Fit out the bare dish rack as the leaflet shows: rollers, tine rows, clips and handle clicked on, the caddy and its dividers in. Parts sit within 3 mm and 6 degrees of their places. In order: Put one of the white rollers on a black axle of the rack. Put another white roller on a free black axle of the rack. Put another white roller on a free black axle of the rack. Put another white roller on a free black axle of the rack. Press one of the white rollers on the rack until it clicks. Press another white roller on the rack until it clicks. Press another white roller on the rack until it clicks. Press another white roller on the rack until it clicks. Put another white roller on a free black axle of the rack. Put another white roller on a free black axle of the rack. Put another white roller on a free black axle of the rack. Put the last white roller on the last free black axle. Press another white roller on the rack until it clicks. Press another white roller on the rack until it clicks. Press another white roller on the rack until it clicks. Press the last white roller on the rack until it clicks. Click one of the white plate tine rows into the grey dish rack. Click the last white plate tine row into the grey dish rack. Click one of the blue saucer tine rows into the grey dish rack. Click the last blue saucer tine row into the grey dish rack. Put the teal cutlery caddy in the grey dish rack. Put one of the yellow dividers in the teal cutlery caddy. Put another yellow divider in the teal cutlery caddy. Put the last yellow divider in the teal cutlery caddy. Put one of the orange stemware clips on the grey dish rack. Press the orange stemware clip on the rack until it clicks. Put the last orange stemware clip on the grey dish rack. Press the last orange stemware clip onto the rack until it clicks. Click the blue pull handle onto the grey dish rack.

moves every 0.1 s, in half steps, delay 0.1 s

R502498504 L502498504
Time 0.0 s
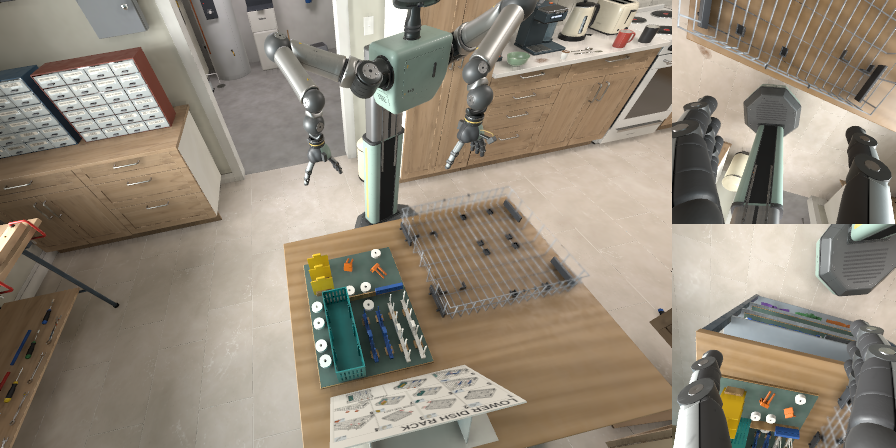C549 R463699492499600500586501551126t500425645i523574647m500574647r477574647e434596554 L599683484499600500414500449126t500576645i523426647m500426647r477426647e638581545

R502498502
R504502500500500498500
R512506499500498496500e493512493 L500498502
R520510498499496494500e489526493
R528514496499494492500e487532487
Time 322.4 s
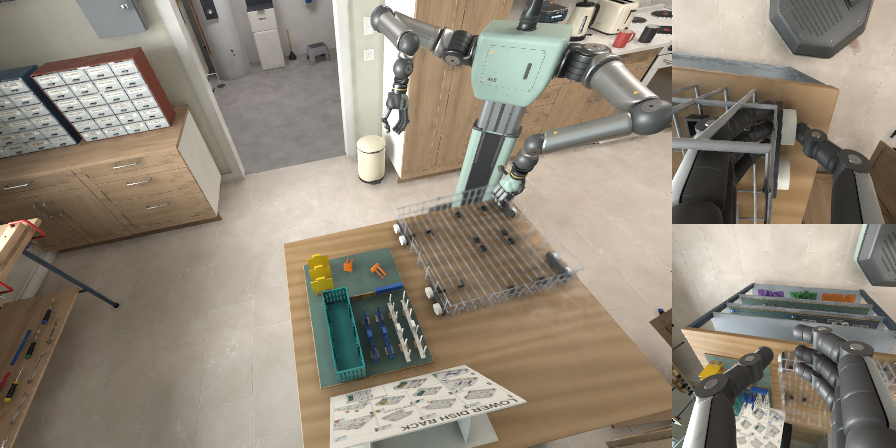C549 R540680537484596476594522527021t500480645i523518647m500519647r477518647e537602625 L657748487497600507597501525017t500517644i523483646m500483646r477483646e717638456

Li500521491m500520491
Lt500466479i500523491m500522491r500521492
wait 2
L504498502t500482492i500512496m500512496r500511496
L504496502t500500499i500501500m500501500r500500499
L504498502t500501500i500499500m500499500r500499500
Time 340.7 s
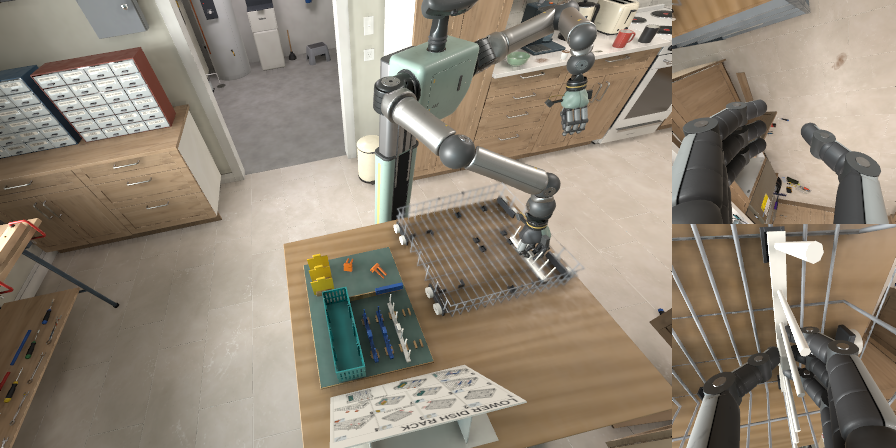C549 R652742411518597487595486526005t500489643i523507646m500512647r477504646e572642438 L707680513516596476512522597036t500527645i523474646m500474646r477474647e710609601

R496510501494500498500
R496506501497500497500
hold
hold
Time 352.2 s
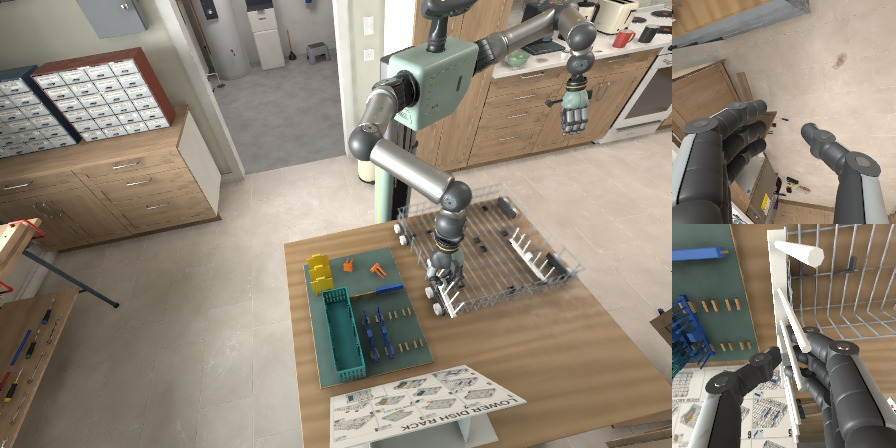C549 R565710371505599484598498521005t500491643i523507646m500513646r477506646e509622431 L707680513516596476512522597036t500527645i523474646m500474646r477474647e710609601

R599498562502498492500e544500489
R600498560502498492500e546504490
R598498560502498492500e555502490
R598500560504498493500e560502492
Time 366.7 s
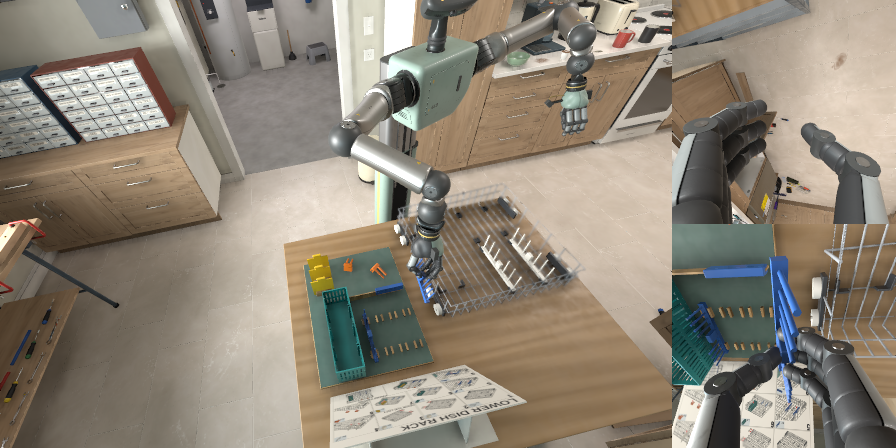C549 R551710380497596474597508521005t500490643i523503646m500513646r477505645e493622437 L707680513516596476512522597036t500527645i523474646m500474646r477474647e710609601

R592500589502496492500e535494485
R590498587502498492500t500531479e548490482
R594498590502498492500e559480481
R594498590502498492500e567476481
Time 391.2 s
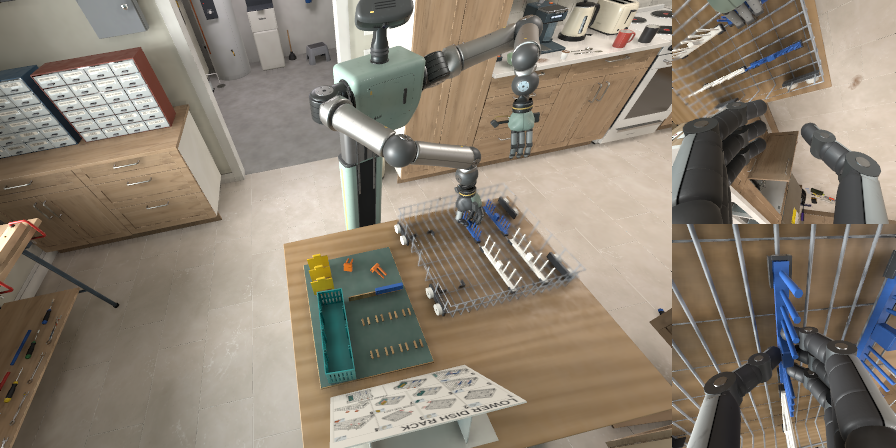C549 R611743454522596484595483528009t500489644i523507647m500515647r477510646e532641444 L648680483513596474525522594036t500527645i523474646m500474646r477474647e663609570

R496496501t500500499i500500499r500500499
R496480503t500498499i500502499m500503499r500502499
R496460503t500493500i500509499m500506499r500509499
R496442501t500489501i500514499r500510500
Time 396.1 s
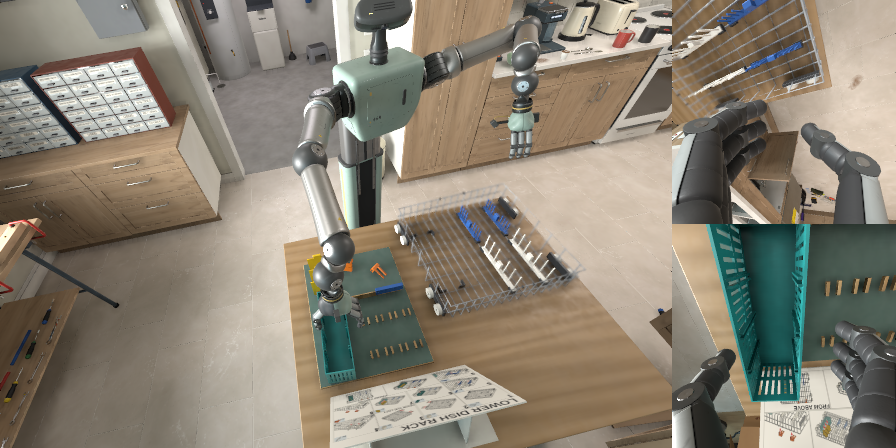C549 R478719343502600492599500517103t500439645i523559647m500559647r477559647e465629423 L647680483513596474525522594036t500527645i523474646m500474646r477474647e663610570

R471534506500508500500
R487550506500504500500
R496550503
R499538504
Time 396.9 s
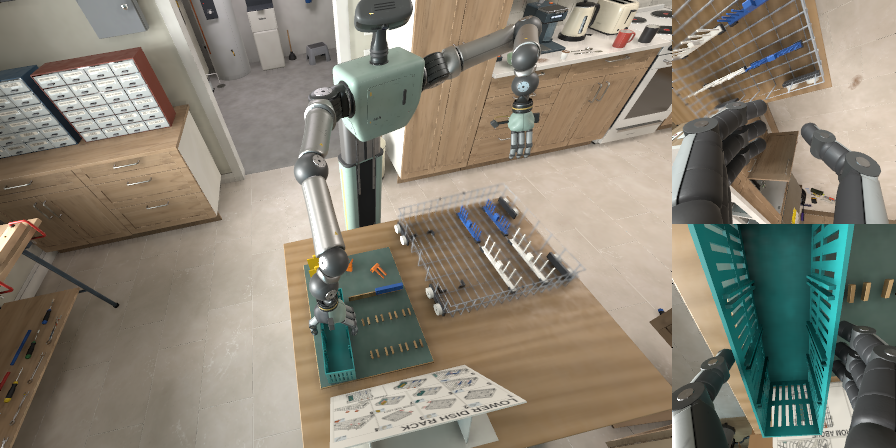C549 R474731344501600492599500513103t500439645i523559647m500559647r477559647e466636422 L647680483513596474525522594036t500527645i523474646m500474646r477474647e663610570

Rt500503500i500499500m500499500r500499500
R499498504t500506500i500495500m500495500r500496500
R499496504t500509500i500492500m500492500r500492500
Rt500510500i500490500m500490500r500490500
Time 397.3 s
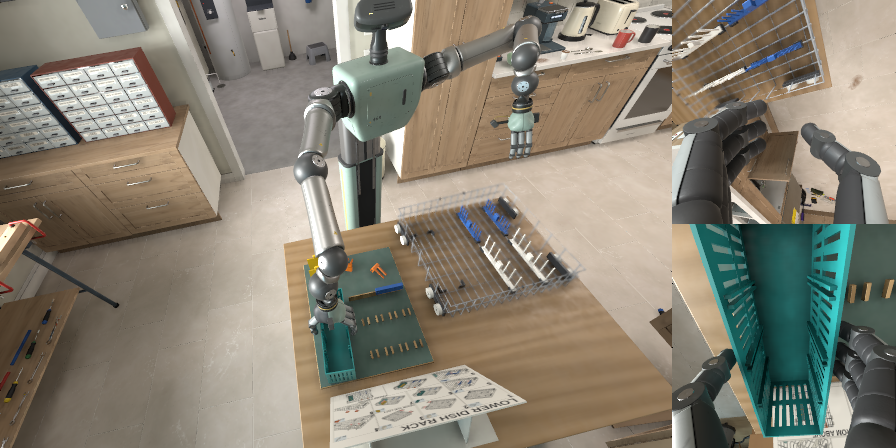C549 R474731344501600492599500513094t500444645i523555647m500555647r477555647e465636422 L647680483513596474525522594036t500527645i523474646m500474646r477474647e663610570

R499498504t500508500i500490500m500490500r500490500
Rt500506500i500495500m500495500r500501500
Rt500497500i500500499m500501500r500503500
Rt500511500i500493500m500493500r500492500
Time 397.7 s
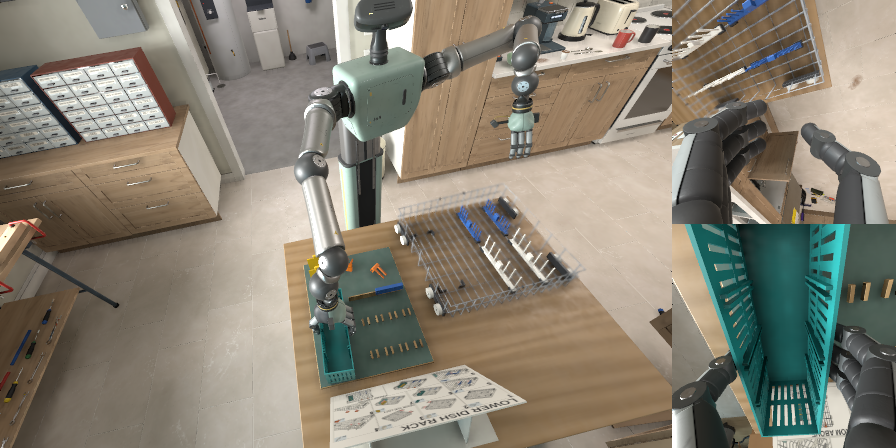C549 R474731344501600492599500513083t500448645i523549647m500549647r477551647e466636422 L647680483513596474525522594036t500527645i523474646m500474646r477474647e663610570

Rt500529497i500483499m500483499r500481499
Rt500542491i500475498m500475497r500474497
Rt500539492i500477498m500477498r500478498
R497498506t500539491i500475497m500475497r500476497
R497496506t500535494i500478498m500478498r500478498
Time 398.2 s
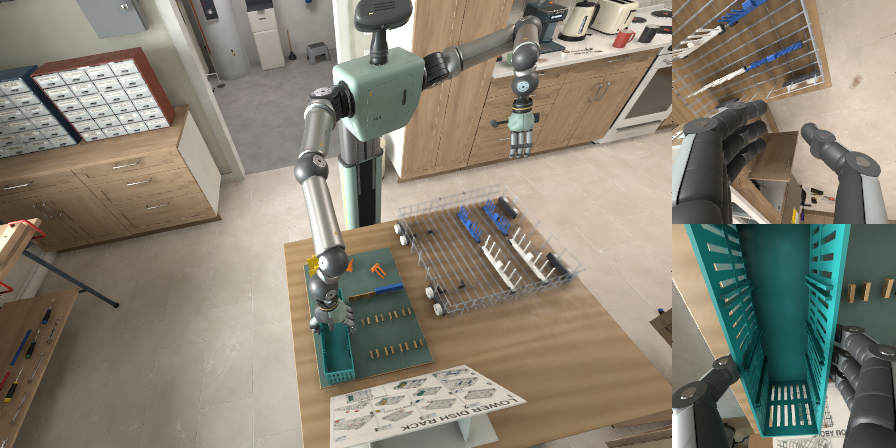C549 R474731344501600492599500513079t500451645i523547646m500547646r477547647e465636422 L647680483513596474525522594036t500527645i523474646m500474646r477474647e663610570

R499480506t500529496i500480499m500480499r500481499
R499456504t500525497i500483499m500483499r500483499
R499428504t500522498i500484499m500484499r500485499
R499406506t500521498i500486499m500486499r500487499
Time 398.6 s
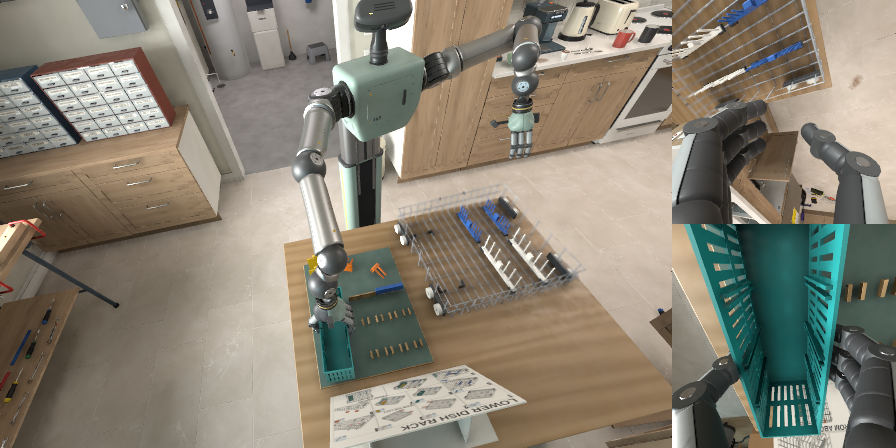C549 R474725343501600492599500513079t500450645i523547647m500547647r477547647e463631423 L647680483513596474525522594036t500527645i523474646m500474646r477474647e663610570

R499394506t500519499i500487499m500487499r500488499
R501392506t500518499i500488499m500488499
R501404504t500517500r500489500
R501424504t500517500i500489500m500490500r500490500
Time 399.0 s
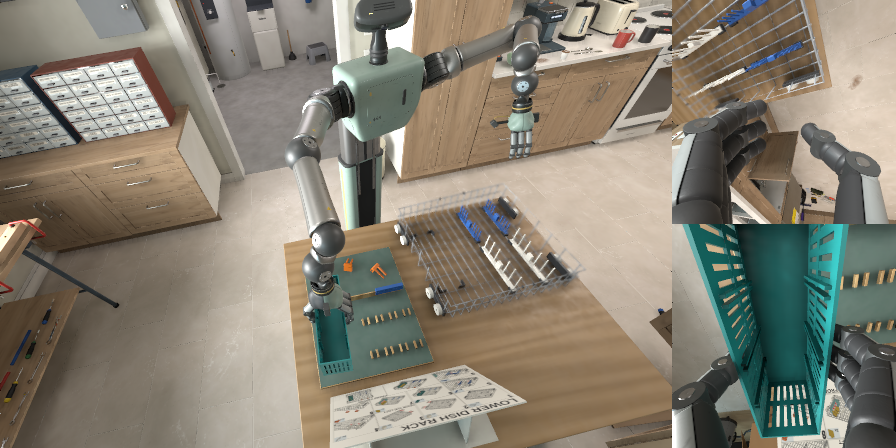C549 R474703344501600491599500513080t500449645i523546646m500546646r477546647e463620424 L647680483513596474525522594036t500527645i523474646m500474646r477474647e663610570

R499458506t500516500i500490500r500491500
R497484506i500491500m500491500
Re506496499
Rt500517500i500490500m500490500
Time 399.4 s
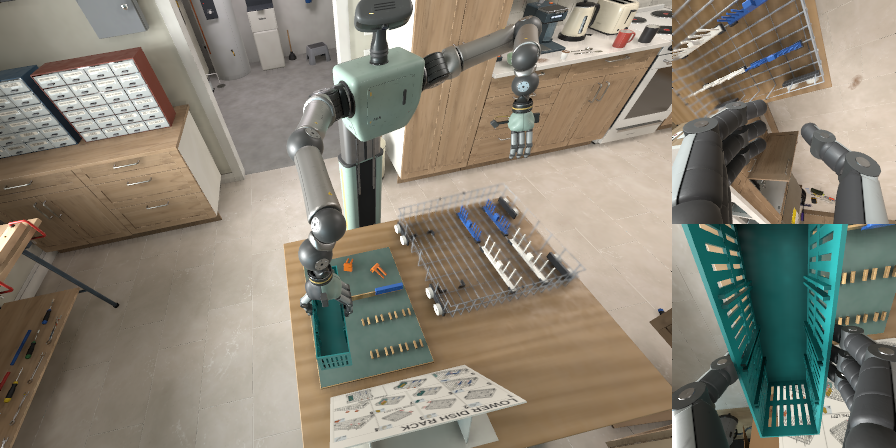C549 R474696344501600492599500513080t500448645i523546647m500546647r477546647e464617424 L647680483513596474525522594036t500527645i523474646m500474646r477474647e663609570

hold
hold
hold
R501496506t500518499
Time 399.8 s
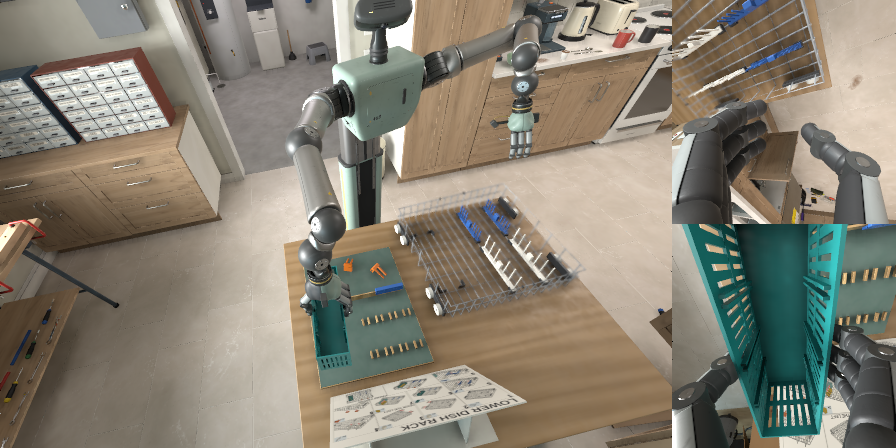C549 R474696344501600492599500513080t500448645i523546647m500546647r477546647e464616424 L647680483513596474525522594036t500527645i523474646m500474646r477474647e663609570

R503496508
hold
hold
hold
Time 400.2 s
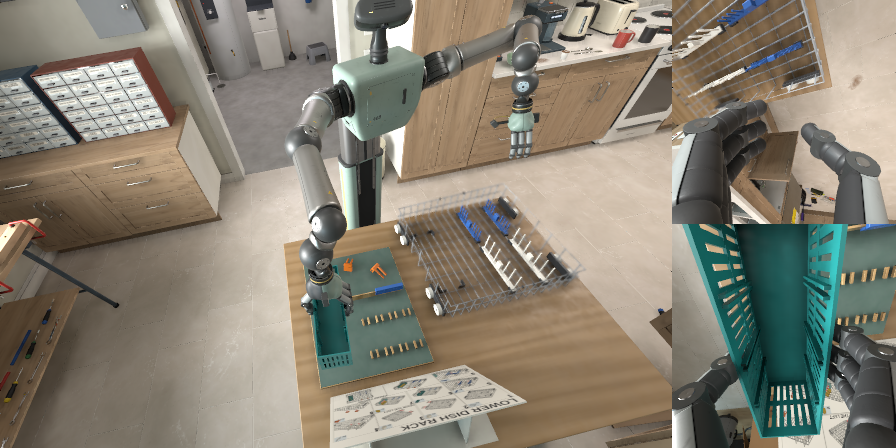C549 R474696344501600492599500513080t500449645i523546647m500546647r477546647e463616424 L647680483513596474525522594036t500527645i523474646m500474646r477474647e663609570

R521500523t500519499i500489499m500489499r500490499
R549502543498500502500
R571502559498498502500
R584502569498496502500t500518500
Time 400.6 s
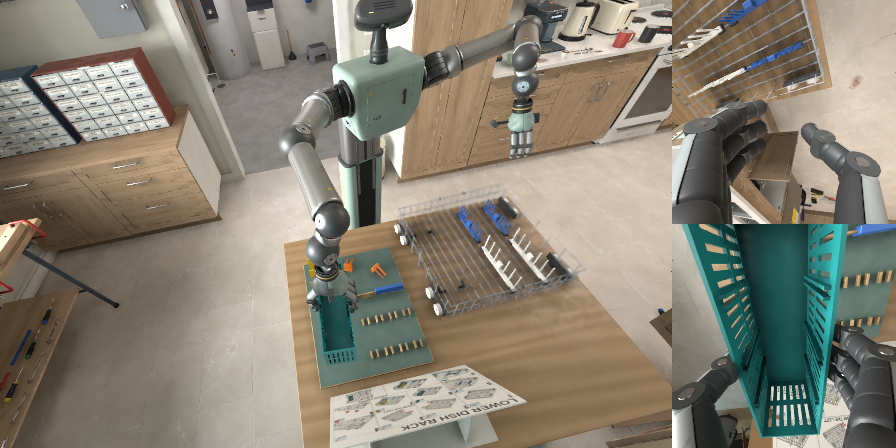C549 R481697349500600491599501513080t500449645i523546647m500546647r477546647e456613426 L647680483513596474525522594036t500527645i523474646m500474646r477474647e663609570

R591502574498496502500
R593502574500496502500e508490501
R593504574500496502500t500517500i500491500m500491500r500491500e526478499
R595504575499496504500e541478497
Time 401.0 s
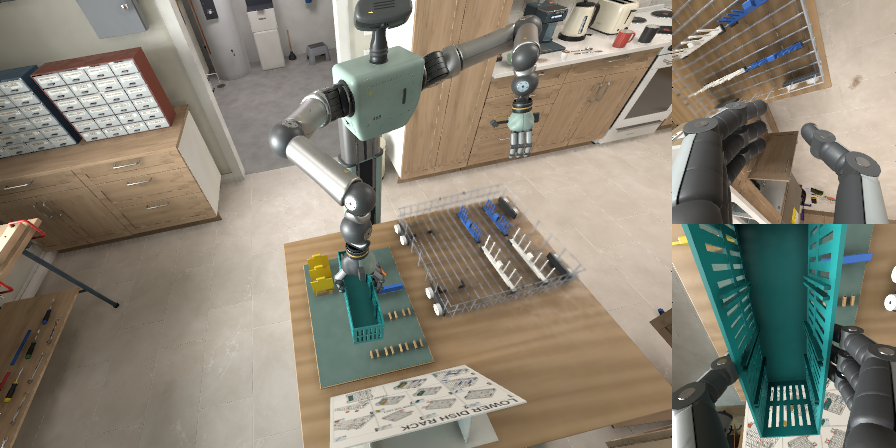C549 R499698363499599489599503515080t500448645i523546646m500546647r477546647e454612427 L647680483513596474525522594036t500527645i523474646m500474646r477474647e663609570

R595504577t500516500e545486496
R593500574498498502500t500517500e551490494
R593500574498496502500t500519499i500490499m500490499e563480498
R591500574500496502500i500489499m500489499e570478501
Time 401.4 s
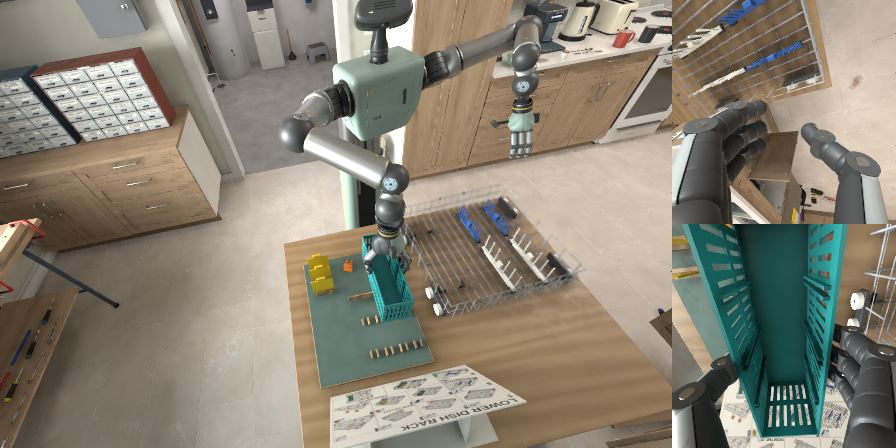C549 R522699381496599488598506518080t500449645i523546647m500546647r477546647e466606426 L647680483513596474525522594036t500527645i523474646m500474646r477474647e663609570

R591498574500496502500r500490499
R592498572498496502500t500518500e580484506
R594498572498496502500i500490500m500490500r500490500e591482512
R592496572498496504500e595488516
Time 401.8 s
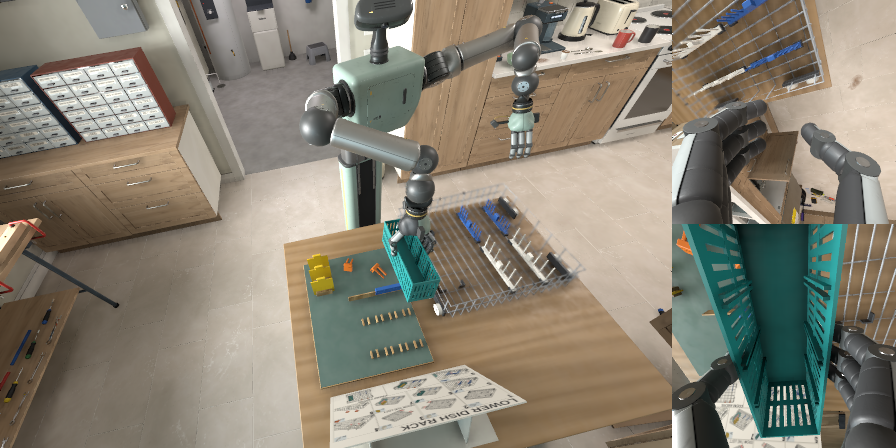C549 R541700394495599487598507520080t500449645i523546646m500546646r477546647e478604427 L647680483513596474525522594036t500527645i523474646m500474646r477474647e663609570

R591496574e594496518
R591498574500496502500e597492527
R588508570498496502500e600492535
R581524563t500519499i500489499m500489499r500489499e595512532
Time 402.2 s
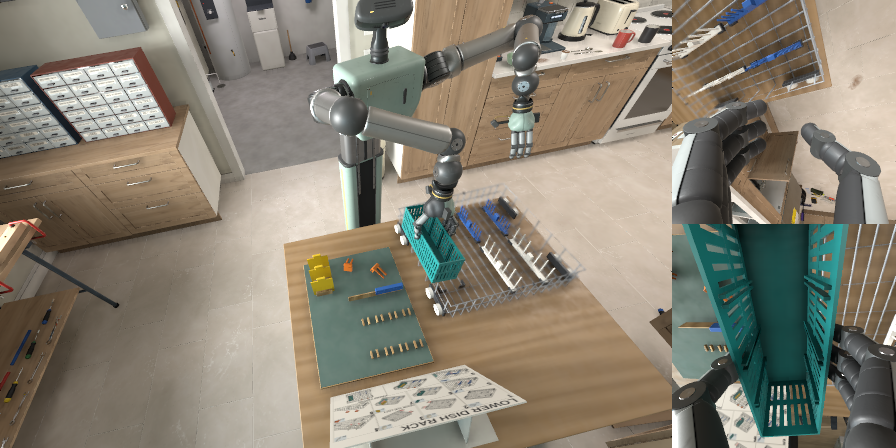C549 R561700410493599485597510523080t500449645i523546647m500547647r477547647e498601432 L648680483513596474525522594036t500527645i523474646m500474646r477474647e663609570

R551556541500498500500e569540515
R518586518500498500500e540556499
R498586502e522566489
R494566499e515552492
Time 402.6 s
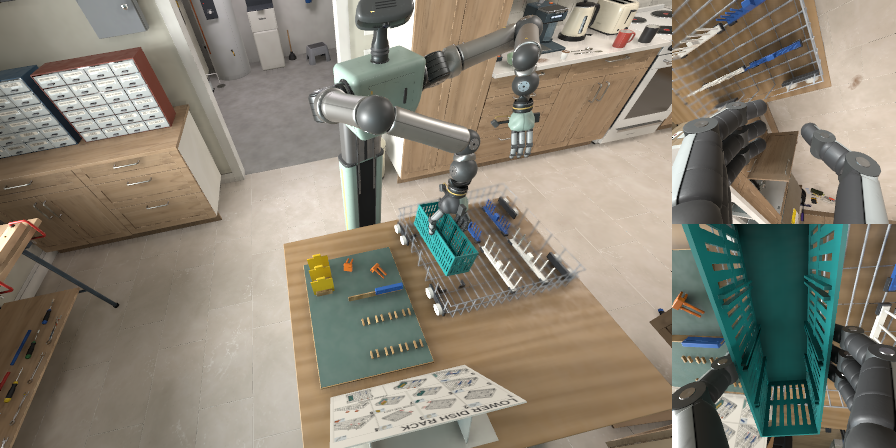C549 R574714420492598484596512524080t500449645i523546646m500546646r477546647e513611434 L648680483513596474525522594036t500527645i523474646m500474646r477474647e663609569

R496534501e508528497
Rt500518500r500490500
hold
hold
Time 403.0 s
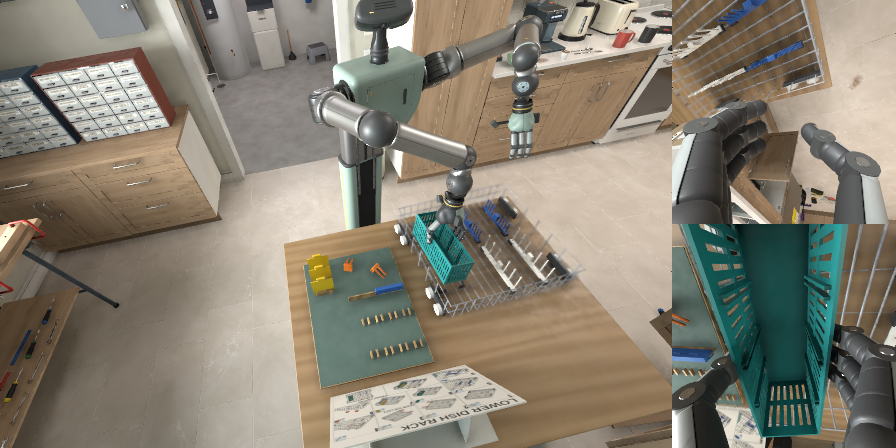C549 R574721419492598485596511524080t500449645i523546646m500546646r477546647e514614434 L647680483513596474525522594036t500527645i523474646m500474646r477474647e663609570

hold
hold
R494498497
R493498495
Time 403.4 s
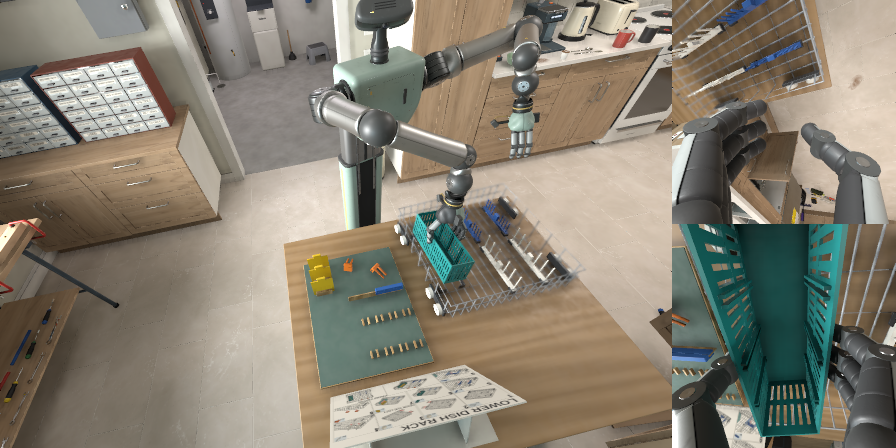C549 R574721420492598484596511524080t500449645i523546646m500546646r477546647e514614434 L648680483513596474525522594036t500527645i523474646m500474646r477474647e663609570

hold
hold
R498498502
R498508498498502502500
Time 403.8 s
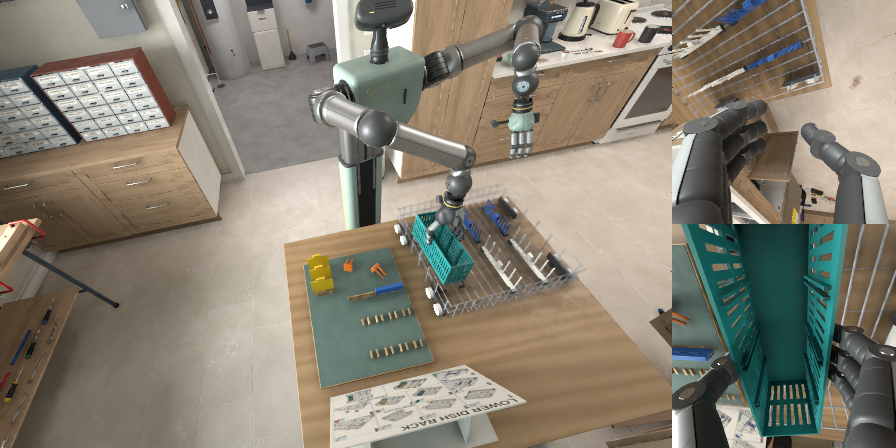C549 R573721419492598484596511524080t500449645i523546646m500546646r477546647e513614434 L648680483513596474525522594036t500527645i523474646m500474646r477474647e663609570

R501520496496504503500
R498522500
R495516505
R495510505504500501500
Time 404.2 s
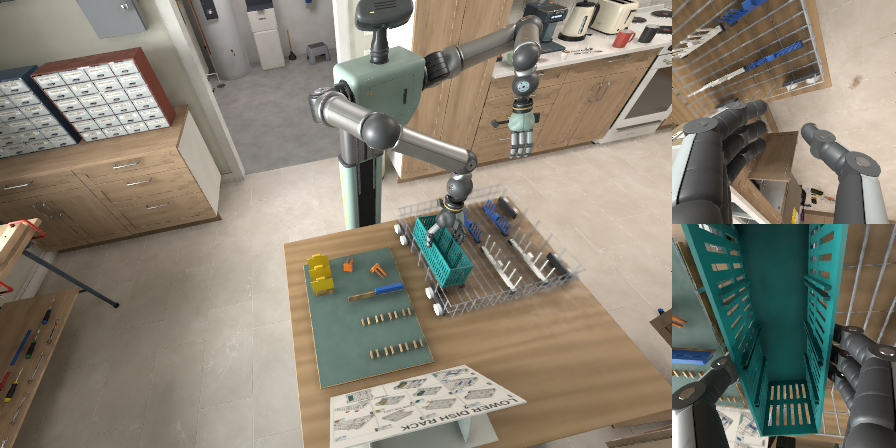C549 R573726418490598483597513522080t500449645i523546646m500546646r477546647e516617434 L648680483513596474525522594036t500527645i523474646m500474646r477474647e663609570

R496508501508500501500
R500506498508500499500
R504504497506500497500
R501502496505500491500
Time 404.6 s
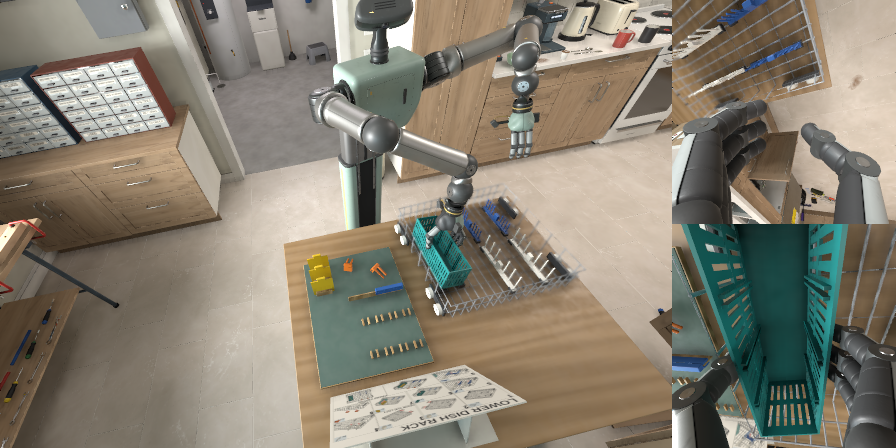C549 R574728418491599488597512523080t500449645i523546646m500546646r477546647e516620434 L648680483513596474525522594036t500527645i523474646m500474646r477474647e663609570

R492502497504500484500
R486504498504500482500
R484506498504500484500
R488510498501500490500
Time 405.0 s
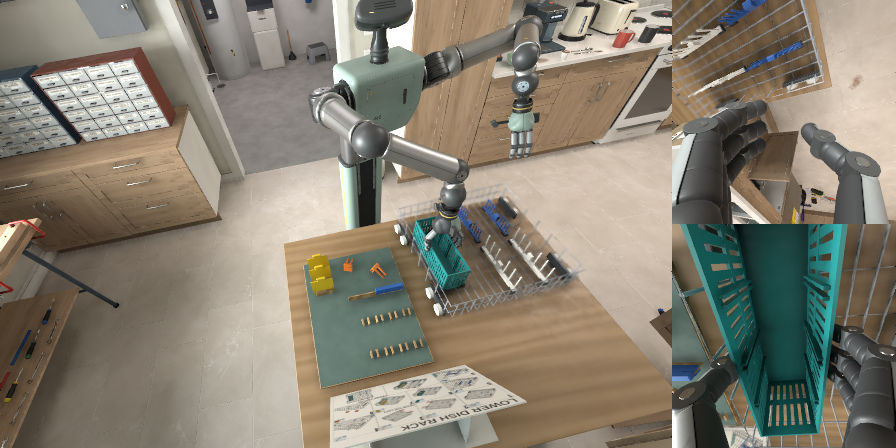C549 R572729417501600491597501523080t500448645i523546646m500546646r477546647e506621429 L647680483513596474525522594036t500527645i523474646m500474646r477474647e663609570

R492510501
R496504501
hold
hold
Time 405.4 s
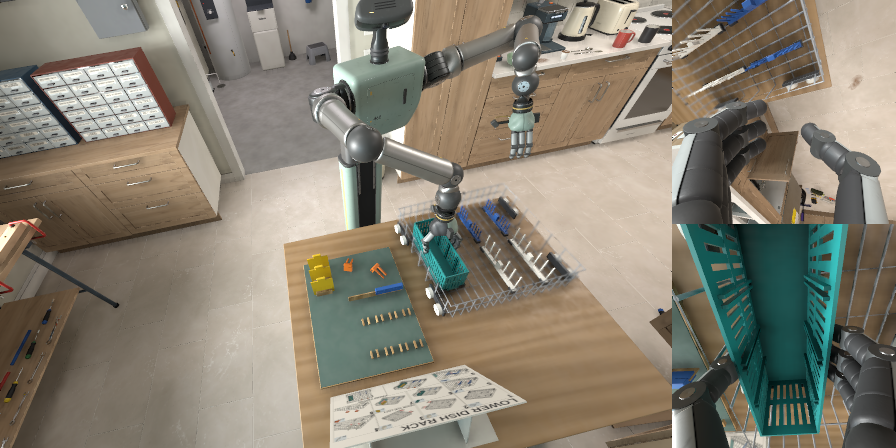C549 R572731417503600491597499523080t500448645i523546646m500546646r477546647e504622428 L648680483513596474525522594036t500527645i523474646m500474646r477474647e663609570

hold
Rt500509500i500495500m500495500r500496500
Rt500499500i500499500m500499500r500499500
Ri500501500m500501500r500501500
R498500502
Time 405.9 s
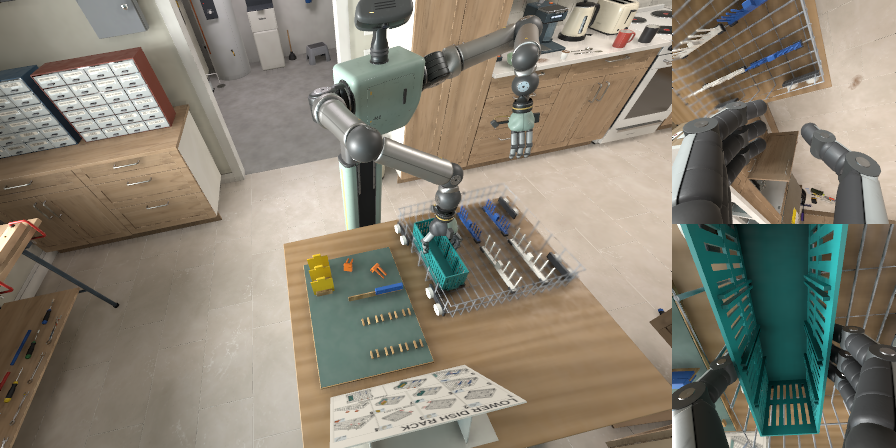C549 R571731417503600491597499523082t500447645i523547646m500547646r477547647e504622428 L648680483513596474525522594036t500527645i523474646m500474646r477474647e663609570

Rt500500501i500501500m500501500r500501500
Rt500499500i500501500m500501500r500501500
Rt500496500i500504500m500504500r500504500
R496496501
R496482501i500504500m500504500
R498464500t500501500r500502500
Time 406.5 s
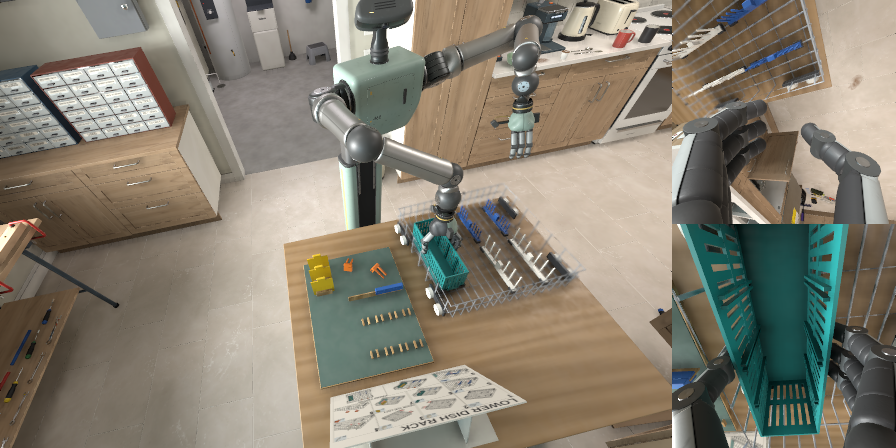C549 R571730417503600491597499523090t500443645i523551646m500551646r477551647e504621428 L648680483513596474525522594036t500527645i523474646m500474646r477474647e663609570

R498446500t500502500e499464506
R496438501t500503500
R498438504
R498448504
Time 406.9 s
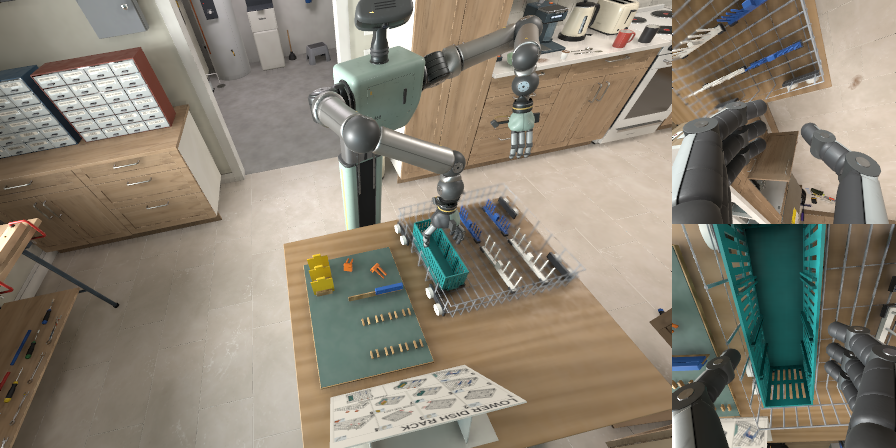C549 R571719417503600491597499523090t500445645i523552646m500552646r477552647e502614429 L648680483513596474525522594036t500527645i523474646m500474646r477474647e663609570

R498468502
hold
R496498499
hold
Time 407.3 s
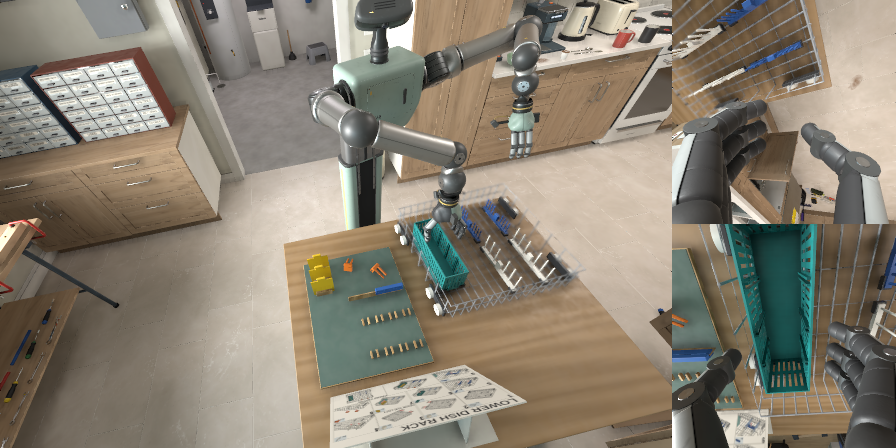C549 R571714417503600491597499523089t500445645i523552646m500552646r477552647e501611429 L648680483513596474525522594036t500527645i523474646m500474646r477474647e663609570

hold
hold
R498498502
R499498504
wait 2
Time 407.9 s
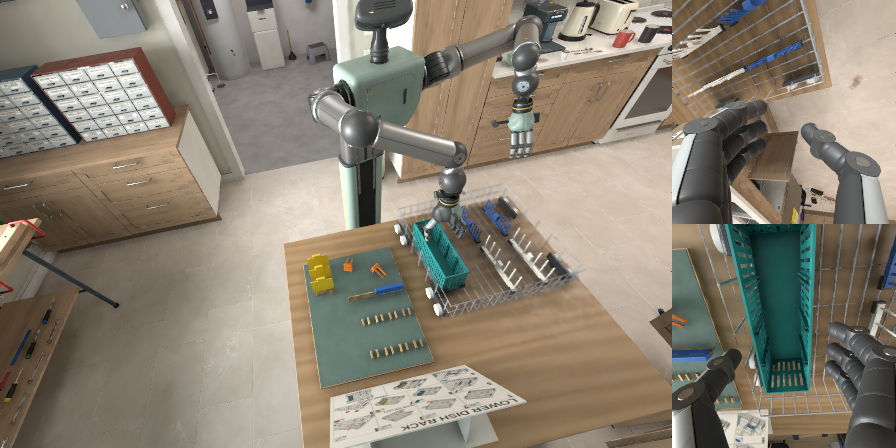C549 R572714417503600491597499523089t500446645i523552646m500552646r477552647e501611430 L648680483513596474525522594036t500527645i523474646m500474646r477474647e663609570

hold
B500502496
B501511487
B502524474
B504536461
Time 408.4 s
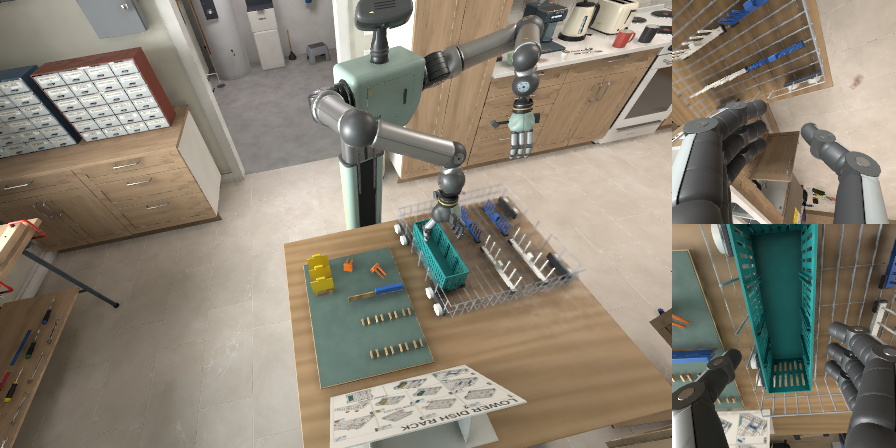C549 R570714417503600491598499520089t500446645i523552646m500552646r477552647e501611432 L647680480513596474527522594036t500527645i523474646m500474646r477474647e668609566

B505545450
B506551443
B507555439
B508556438
